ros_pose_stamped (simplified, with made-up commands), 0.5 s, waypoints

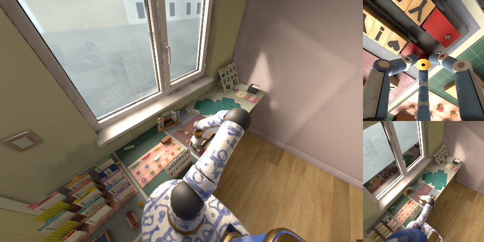R 289 -378 793, 0 -1 -100, -19 98 -1, 23, tips 0 -20 147, 17 9 147, -16 9 147. Base. Head -46 44. Camera -3 92 1608, 50 -52 -69, -72 -69 0
pose: {position: {x: 0.2886, y: -0.3775, z: 0.7933}, orientation: {x: 0.094, y: -0.996, z: 0.005, w: 0.001}}
gripper: {position: 0.0227}
thumb: {thumb_x: 0.0000, thumb_y: -0.0203, thumb_z: 0.1469}
index: {index_x: 0.0169, index_y: 0.0094, index_z: 0.1466}
middle: {middle_x: -0.0160, middle_y: 0.0091, middle_z: 0.1467}
base: {forward: 0.0000, left: 0.0000, turn_left: 0.000}
head: {pan: -0.803, tilt: 0.767}

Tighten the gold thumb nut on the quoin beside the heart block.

pose: {position: {x: 0.2884, y: -0.3772, z: 0.7932}, orientation: {x: 0.039, y: -0.999, z: 0.004, w: 0.001}}
gripper: {position: 0.0043}
thumb: {thumb_x: 0.0000, thumb_y: -0.0079, thumb_z: 0.1415}
index: {index_x: 0.0031, index_y: 0.0015, index_z: 0.1393}
middle: {middle_x: -0.0012, middle_y: 0.0011, middle_z: 0.1388}
